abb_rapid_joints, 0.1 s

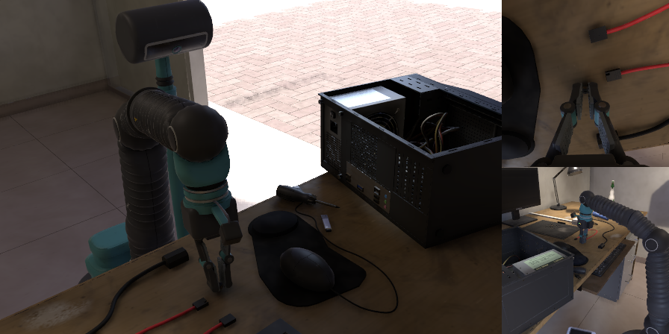R joints 13 7 71 0 95 0, 534 -107 22, 10 -3 -99, -22 -98 0, 7. Torso joints 91. Camera 1111 -455 546, -72 53 -45, 61 79 -6
MoveAbsJ [12.6,7.3,71.4,-0.2,95.3,0.0], vmax, fine, tool0;
g_MoveTo 7.1;
Set_torso [90.9];

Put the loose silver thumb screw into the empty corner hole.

MoveAbsJ [12.6,7.6,70.2,-0.2,96.3,0.0], vmax, fine, tool0;
g_MoveTo 0.2;
